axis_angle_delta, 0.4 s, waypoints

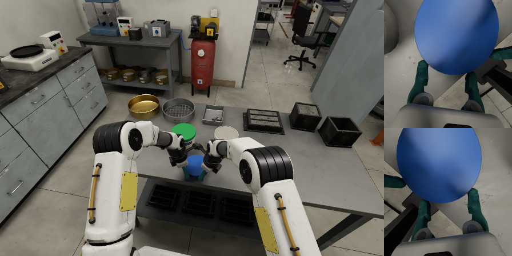R 528 46 854, 10 17 -98, 88 -47 1, 72. L 527 149 855, 10 -17 -98, -88 -47 -1, 72. Camera 27 17 1581, 72 14 -68, 19 -98 0

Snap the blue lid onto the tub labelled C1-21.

right position: 2.0 -1.3 7.2; rotation: 0.92 -0.38 -0.01 4.6
left position: 2.0 -2.5 7.2; rotation: -0.92 -0.39 0.03 4.8
